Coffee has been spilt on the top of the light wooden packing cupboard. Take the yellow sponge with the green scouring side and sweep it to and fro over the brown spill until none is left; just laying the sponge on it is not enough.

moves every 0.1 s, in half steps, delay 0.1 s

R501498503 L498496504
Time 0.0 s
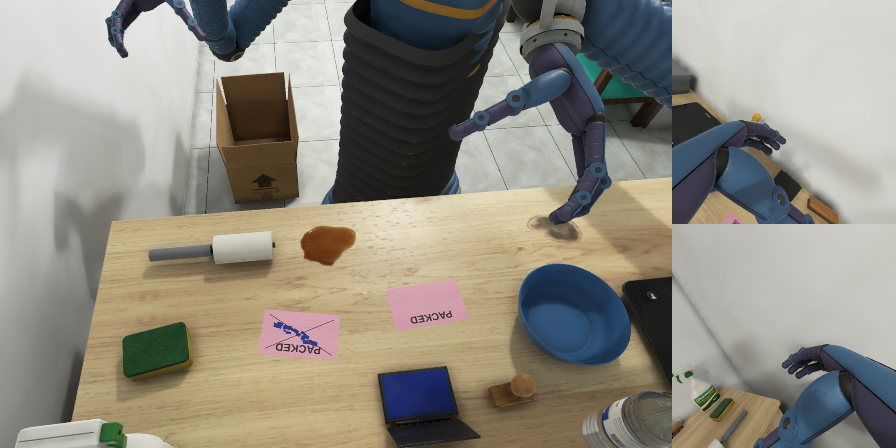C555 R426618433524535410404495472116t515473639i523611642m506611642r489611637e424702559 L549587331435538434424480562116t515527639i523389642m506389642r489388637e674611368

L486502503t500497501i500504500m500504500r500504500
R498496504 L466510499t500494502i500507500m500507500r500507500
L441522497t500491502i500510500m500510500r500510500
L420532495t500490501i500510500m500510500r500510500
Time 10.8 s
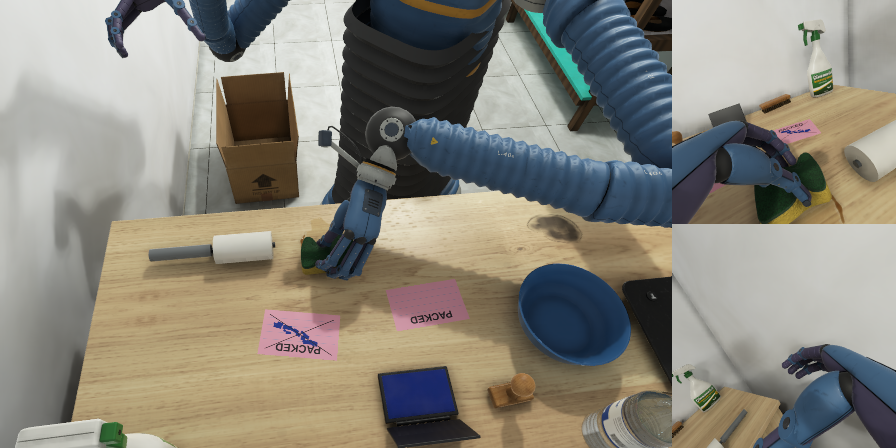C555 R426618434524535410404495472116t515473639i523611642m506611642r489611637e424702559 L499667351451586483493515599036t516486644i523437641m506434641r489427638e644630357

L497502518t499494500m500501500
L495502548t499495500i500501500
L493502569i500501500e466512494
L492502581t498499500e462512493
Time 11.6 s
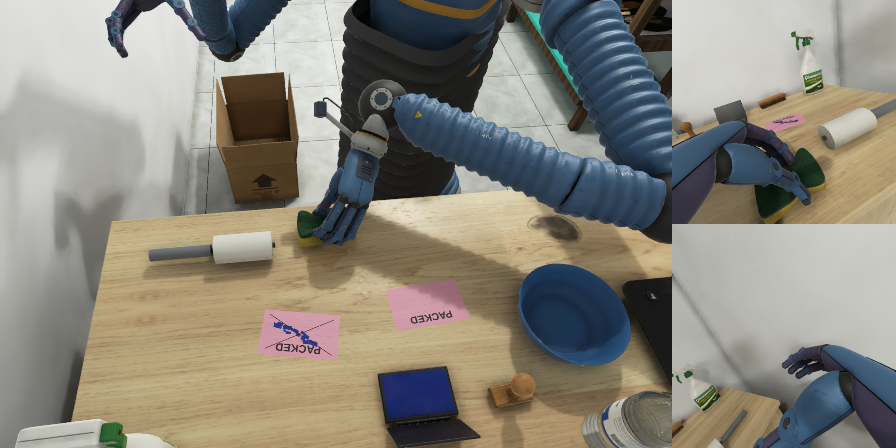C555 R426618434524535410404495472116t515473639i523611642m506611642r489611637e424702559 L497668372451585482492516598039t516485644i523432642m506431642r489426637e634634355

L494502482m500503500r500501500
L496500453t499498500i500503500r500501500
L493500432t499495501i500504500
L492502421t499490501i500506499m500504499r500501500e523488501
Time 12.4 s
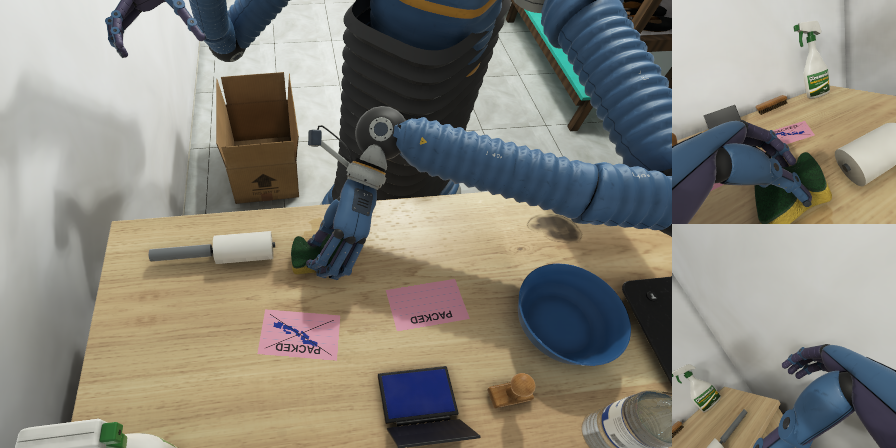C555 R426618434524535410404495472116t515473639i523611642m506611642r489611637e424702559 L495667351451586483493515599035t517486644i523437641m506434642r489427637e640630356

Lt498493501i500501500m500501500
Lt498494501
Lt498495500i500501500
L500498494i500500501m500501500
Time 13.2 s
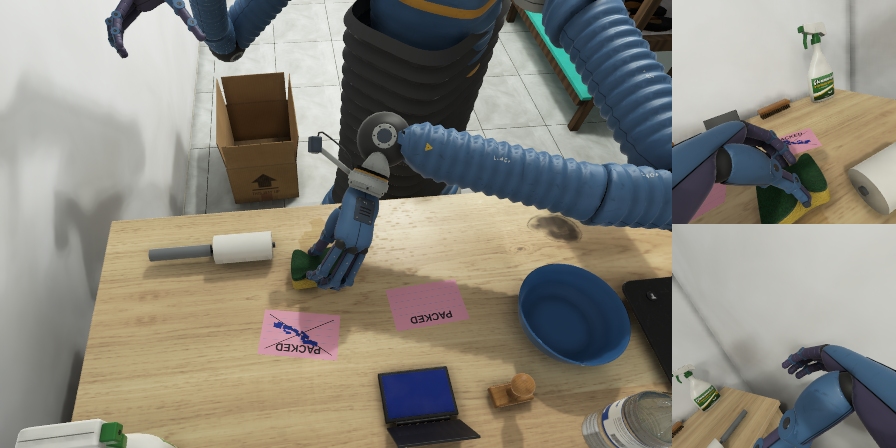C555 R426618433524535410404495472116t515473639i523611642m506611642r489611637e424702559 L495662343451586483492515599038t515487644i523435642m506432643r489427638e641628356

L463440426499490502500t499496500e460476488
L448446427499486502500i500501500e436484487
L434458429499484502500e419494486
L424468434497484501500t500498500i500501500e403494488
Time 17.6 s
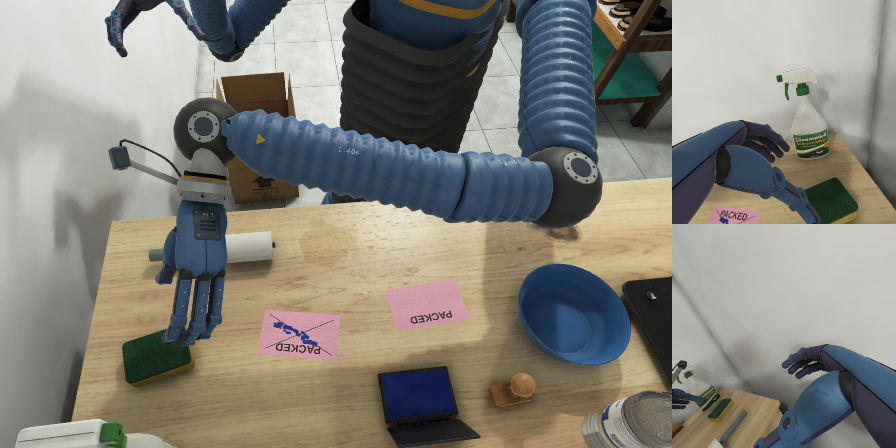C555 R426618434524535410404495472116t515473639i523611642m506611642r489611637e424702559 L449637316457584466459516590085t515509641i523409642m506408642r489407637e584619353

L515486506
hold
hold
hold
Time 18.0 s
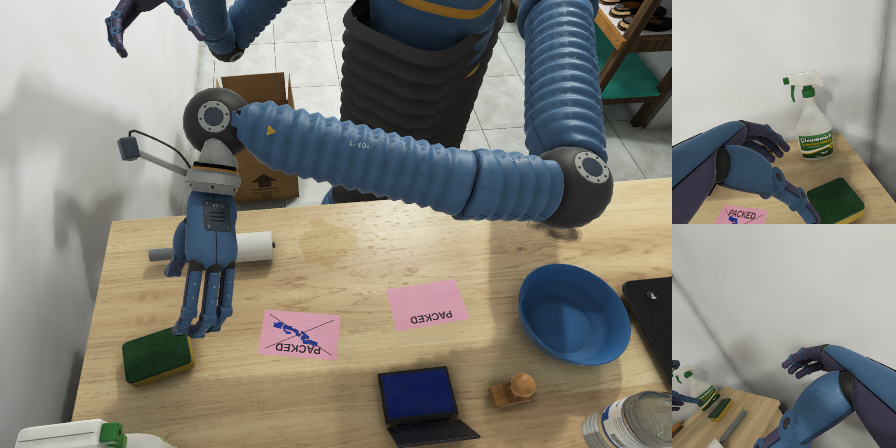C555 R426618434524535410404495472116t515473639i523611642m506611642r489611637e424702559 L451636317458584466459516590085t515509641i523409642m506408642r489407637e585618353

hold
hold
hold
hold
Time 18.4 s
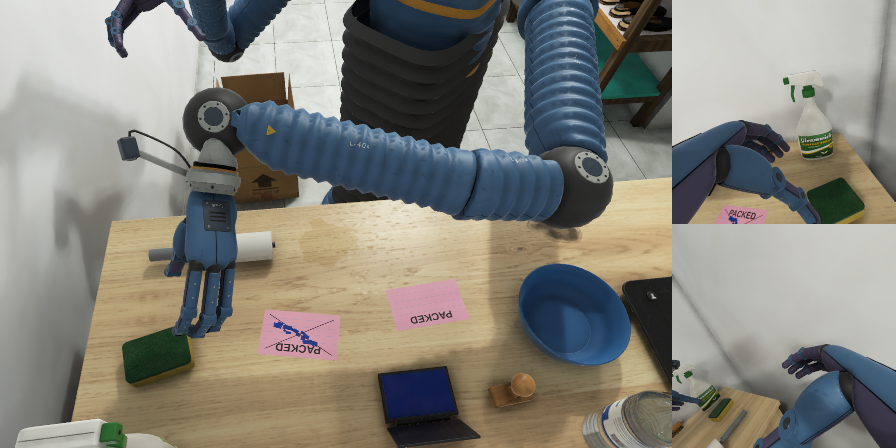C555 R426618434524535410404495472116t515473639i523611642m506611642r489611637e424702559 L451636317458584466459516590085t515509641i523409642m506408642r489407637e585618353

hold
hold
hold
hold
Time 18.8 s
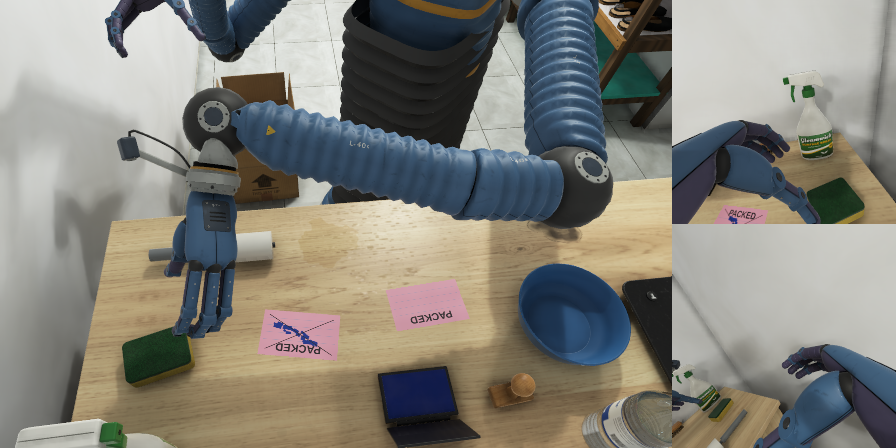C555 R426618434524535410404495472116t515473639i523611642m506611642r489611637e424702559 L451636317458584466459516590085t515509641i523409642m506408642r489407637e585618353

hold
hold
hold
hold
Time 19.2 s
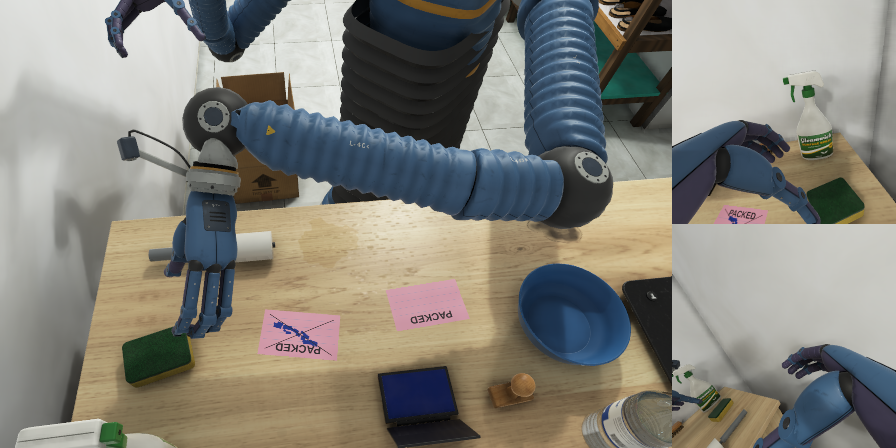C555 R426618434524535410404495472116t515473639i523611642m506611642r489611637e424702559 L451636317458584466459516590085t515509641i523409642m506408642r489407637e585618353

done
